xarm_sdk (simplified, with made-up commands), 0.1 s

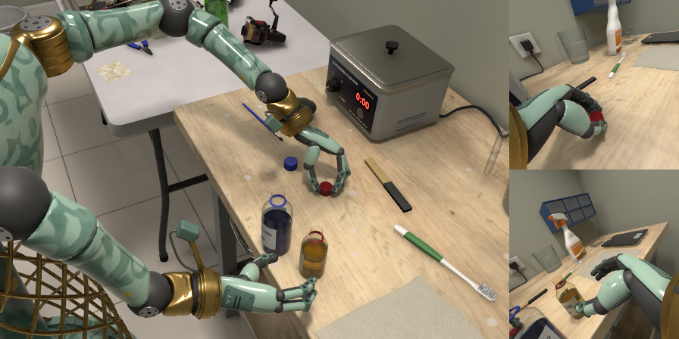R 538 35 75, 33 88 -35, 94 -35 0, 53, tips 12 7 104, 18 72 105, 4 73 105. L 536 271 16, 18 -48 -86, -94 -34 -1, 17, tips 14 -26 104, 20 -54 105, 6 -57 105. Camera 630 -376 675, -24 68 -69, 94 33 0
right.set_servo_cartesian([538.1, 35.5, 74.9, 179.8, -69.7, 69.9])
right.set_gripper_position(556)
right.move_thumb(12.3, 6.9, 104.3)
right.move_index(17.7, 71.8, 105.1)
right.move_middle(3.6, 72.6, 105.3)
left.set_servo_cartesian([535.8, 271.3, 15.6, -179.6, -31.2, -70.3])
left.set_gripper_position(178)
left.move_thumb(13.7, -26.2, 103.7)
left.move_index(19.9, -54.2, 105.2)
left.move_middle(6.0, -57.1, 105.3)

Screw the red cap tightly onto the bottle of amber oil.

right.set_servo_cartesian([537.9, 34.5, 75.0, 179.9, -69.7, 69.8])
right.move_thumb(12.6, 6.2, 104.4)
right.move_index(17.7, 72.4, 105.1)
right.move_middle(3.5, 72.3, 105.2)
left.set_servo_cartesian([535.5, 270.4, 11.7, -179.8, -31.0, -70.1])
left.set_gripper_position(27)
left.move_thumb(13.7, -28.1, 102.7)
left.move_index(19.8, -53.2, 104.9)
left.move_middle(6.0, -56.1, 104.3)
